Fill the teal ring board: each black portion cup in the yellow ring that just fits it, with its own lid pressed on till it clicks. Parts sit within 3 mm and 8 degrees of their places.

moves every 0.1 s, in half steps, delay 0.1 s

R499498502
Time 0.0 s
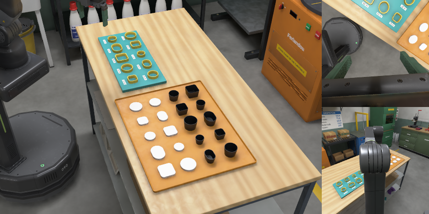C542 R436724621500600500585500447110e354664664

B500498499
B498492495
B496485489
B494477484
B493469479
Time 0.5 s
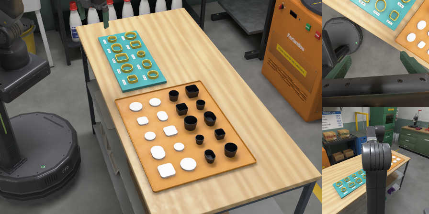C542 R438724615500600500583500445110e356664661

B491462474
B489455469
B488450465
B486445461
B485440458
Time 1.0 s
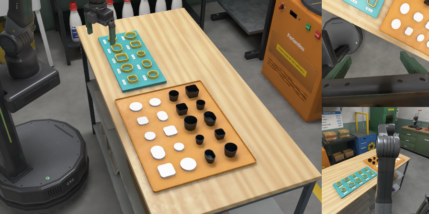C542 R448724584500600500577500436110e371664641

B483436456
B483433454
B482431452
B481430451
B481430451
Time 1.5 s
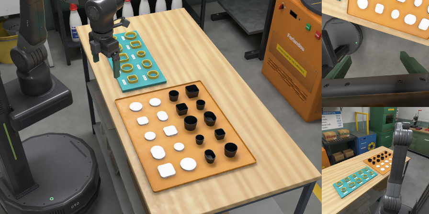C542 R457724535500600500565500424110e389664605

B482430451
B482431452
B483434454
B483437456
B485441459
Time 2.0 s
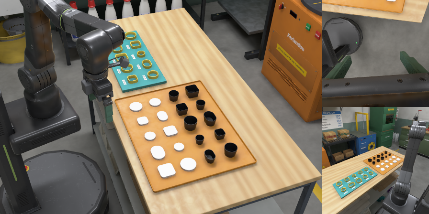C542 R456724483500600500550500414110e402664563

B486445462
B488451465
B489457470
B491463475
B493470480
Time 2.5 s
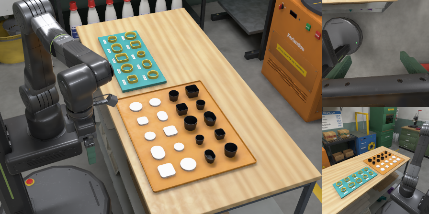C542 R450724445500600500539500408110e407664530

R500500503 B495478484
B497486490
B499493495
hold
hold
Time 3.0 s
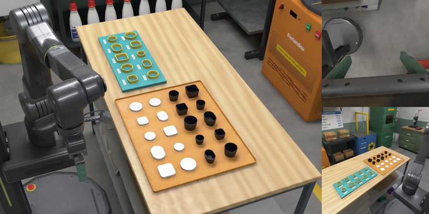C542 R447724433500600500535500406110e408664518

hold
hold
R508506509
R521514522500500500461
R538528539
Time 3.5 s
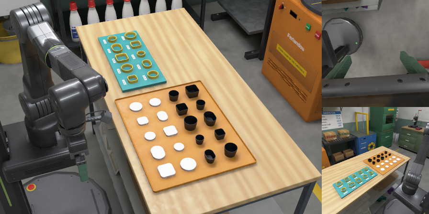C542 R448725434500600500535500406110e408664518

R552540553
R562548563
R567552567
R569556567
R569556567
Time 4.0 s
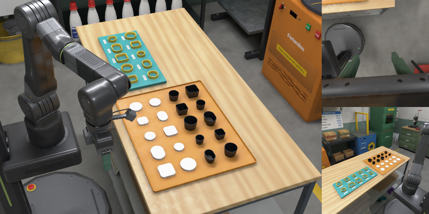C542 R466738450500600500535500406071e412663524

R567556567
R567558567
R566560564
R566560564
R563562565
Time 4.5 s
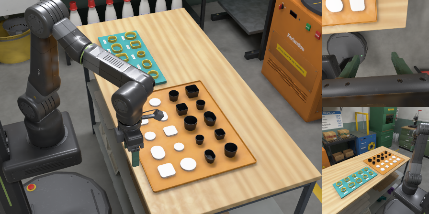C542 R482753466499600500535500406071e418664526

R562564563
R560566562
R560568559
R557572557
R552578553500502500500
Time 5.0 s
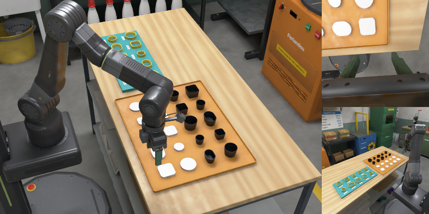C542 R501773483499600500535500406071e433670528

R544580544
R532578534
R518560520500500497500
R505538509
R500516503
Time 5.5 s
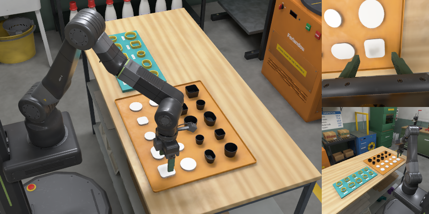C542 R509791490500600500534500406071e445676528

hold
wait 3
R496498502
hold
R496496502
hold
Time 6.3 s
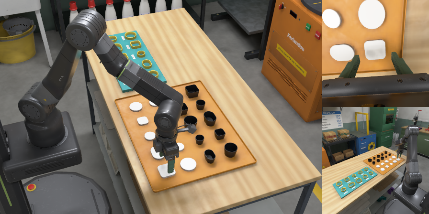C542 R509791490500600500534500406071e445676528

hold
hold
R499518502
R502536501
R502544501
R499540502
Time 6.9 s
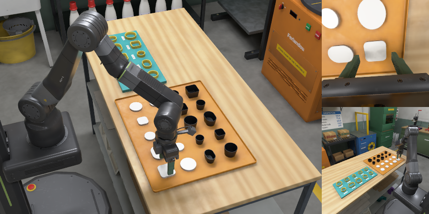C542 R509795490500600500534500406071e447678527

R496528502
R497514500500500500460
R497504500500500500460
R499502502500500500460
hold
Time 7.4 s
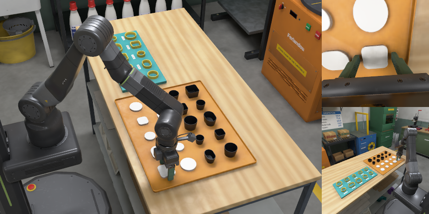C542 R509802490500600500534500406071e451681526

hold
R497498500501500498460
R497498500501500498490
R497498500500500500490
R499498502500500500490
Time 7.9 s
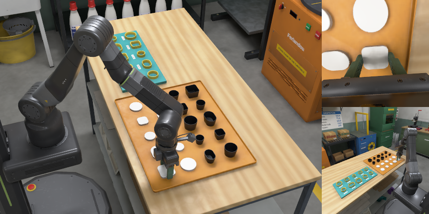C542 R509802490500600501534501406055e451681526

hold
hold
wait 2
R497486500
R497470503
R500444510
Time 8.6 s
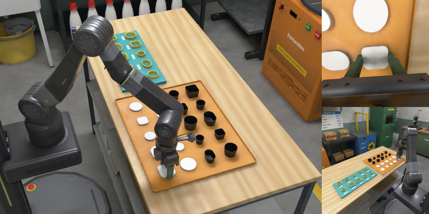C542 R509800490500600501534501406055e449679526

R504424521
R509420543
R514430568
R520454589
R523474599
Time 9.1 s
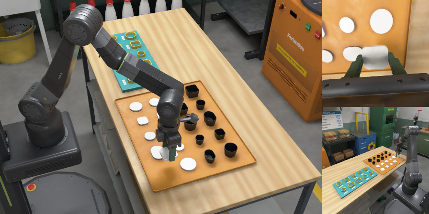C542 R512783502500600500534500406055e441673535

R525490603500500500500
R525494603
R525498603
R523498604
R523500604
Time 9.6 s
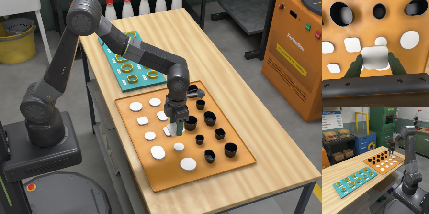C542 R520781529500600500534500406055e443673547

R523500604
R525498603
R525498603
R525498603
R525498603
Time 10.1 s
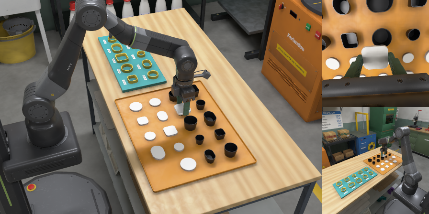C542 R526781554500600500534500406055e446676556

R523498601
R523500601
R525502603
R525504603
R521510595
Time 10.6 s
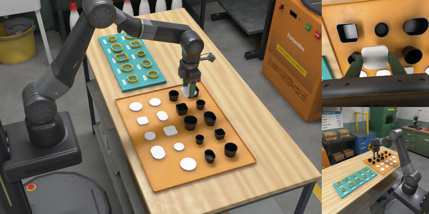C542 R534781584500600500534500406055e453683571

R520516580
R514520553
R505522525
R499514507
hold
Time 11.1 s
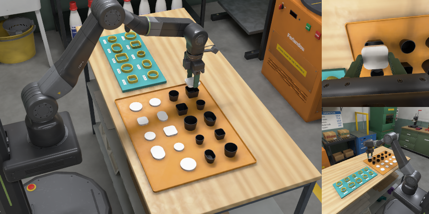C542 R539786599500600500534500406055e456689578

hold
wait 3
R500498497
hold
hold
hold
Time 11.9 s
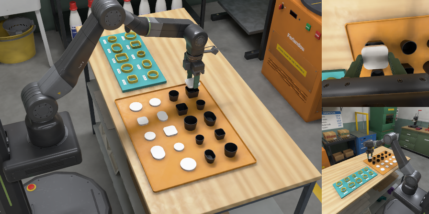C542 R539786599500600500534500406055e457689578

R498512499
R500524500
R499530502
R499526502
R498520499
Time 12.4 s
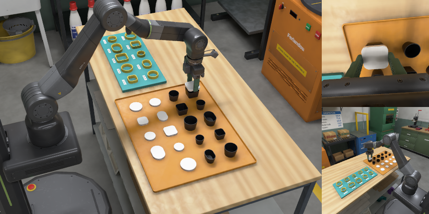C542 R539792599500600500534500406055e458691579

R498514499
R498514499
R498514499
R498516499
R498518499
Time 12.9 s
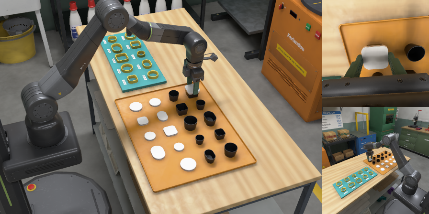C542 R539795599500600500534500406055e459692579

R498518499
hold
hold
R498504499
R497490500
R496462502
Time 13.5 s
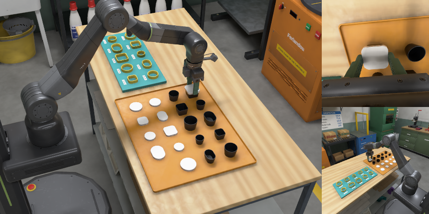C542 R539795599500600500534500406055e460693579

R487434507
R464424522
R443432541
R426452553
R415474560
